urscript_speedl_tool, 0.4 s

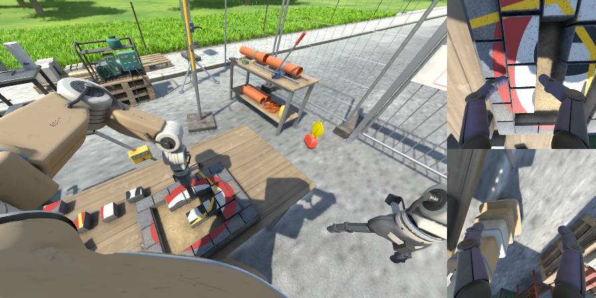R 379 476 90, 0 100 0, 88 0 -47, 126, tips 0 -74 146, 0 74 147. L -156 606 319, 0 100 0, 54 0 -84, 54, tips 0 38 146, 0 -33 146. Base. Camera 1482, 0 73 68, 100 0 0

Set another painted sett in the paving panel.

speedl(in_tool([0.000, 0.001, 0.000, 0.00, 0.00, 0.00]), a=5) # right
rq_move(0) # right
set_thumb([0.000, 0.000, 0.000]) # right
set_index([0.000, 0.000, 0.000]) # right
speedl(in_tool([-0.090, -0.057, -0.098, -0.01, 0.00, -0.66]), a=5) # left
rq_move(41) # left
set_thumb([0.000, 0.053, 0.001]) # left
set_index([0.000, -0.062, 0.000]) # left
set_base([0.000, 0.000, 0.000])
